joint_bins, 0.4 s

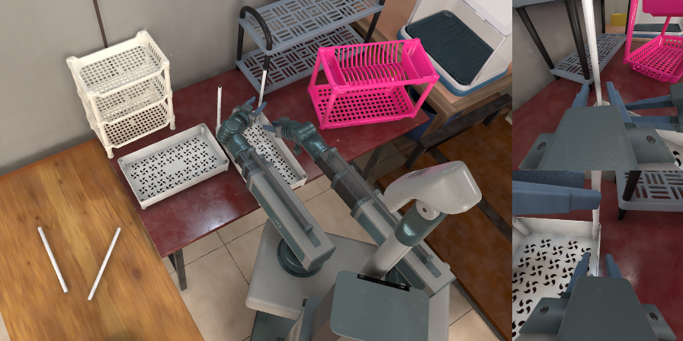R joints -48 89 71 -2 -43 7, 545 373 800, 51 52 -68, 69 -72 -5, 30. L joints 46 20 21 68 -63 -80, 571 433 883, 91 -24 -33, -26 -97 0, 34. Torso joints 474. Camera -520 301 2214, 52 5 -85, 23 -97 9

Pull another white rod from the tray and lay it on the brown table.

128 131 131 130 122 127 97 125 130 130 127 131 129 108 128
